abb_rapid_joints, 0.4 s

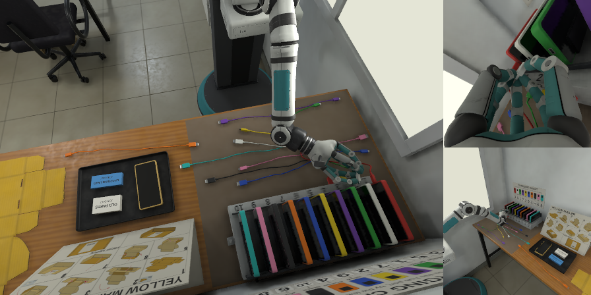R joints 4 58 79 122 64 47, 857 143 917, 69 72 0, -15 15 -98, 3, tips 0 -14 145, 33 -11 146, 9 6 148, -2 3 149, -8 -5 148. Torso joints 574. Base. Camera 977 -294 1599, -38 6 -92, 20 98 -2
MoveAbsJ [3.6,58.5,79.2,122.1,64.3,47.0], vmax, fine, tool0;
g_MoveTo 2.8;
Set_thumb [0.0,-14.1,145.5];
Set_index [32.8,-11.1,146.3];
Set_middle [8.7,5.7,147.5];
Set_ring [-1.7,3.1,149.1];
Set_little [-8.0,-5.2,148.1];
Set_torso [573.8];
Set_base [0.0,0.0,0.0];

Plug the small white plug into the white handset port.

MoveAbsJ [3.5,62.1,76.1,125.2,69.1,48.5], vmax, fine, tool0;
g_MoveTo 0.0;
Set_thumb [0.0,-9.1,143.1];
Set_index [26.6,-8.2,144.1];
Set_middle [-1.5,-1.5,141.2];
Set_ring [5.3,-6.8,143.0];
Set_little [3.4,1.4,140.9];
Set_base [0.1,0.0,0.0];
